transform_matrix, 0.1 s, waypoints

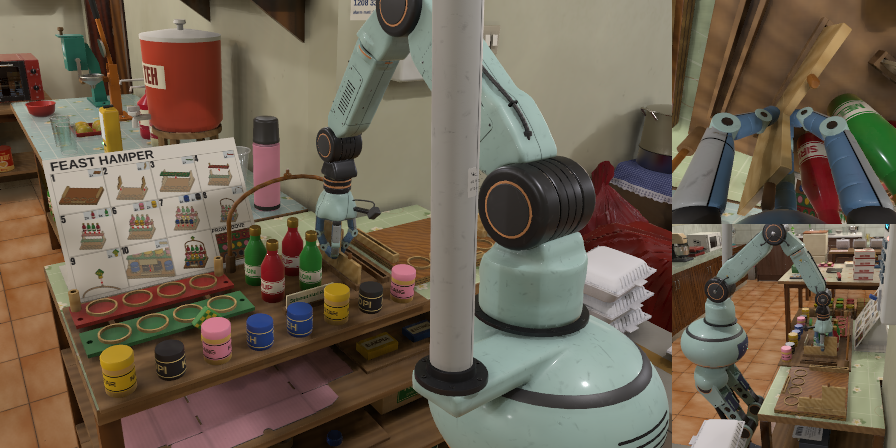R 466 1 61, 1 0 -100, 3 100 0, 2, tips 0 -13 146, 6 5 145, -4 5 145. Base. Camera -491 666 634, 75 -52 -40, -56 -83 3
matrix: -1.000 0.027 0.006 0.466 0.027 1.000 0.004 0.001 -0.006 0.005 -1.000 0.061; gripper: 0.002; thumb: 0.000 -0.013 0.146; index: 0.006 0.005 0.145; middle: -0.004 0.005 0.145
base: 0.000 0.000 0.000

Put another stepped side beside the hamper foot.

matrix: -1.000 0.026 0.005 0.466 0.026 1.000 -0.004 0.002 -0.005 -0.004 -1.000 0.062; gripper: 0.029; thumb: 0.000 0.013 0.128; index: -0.023 -0.013 0.118; middle: 0.024 -0.014 0.117
base: 0.000 0.001 0.000
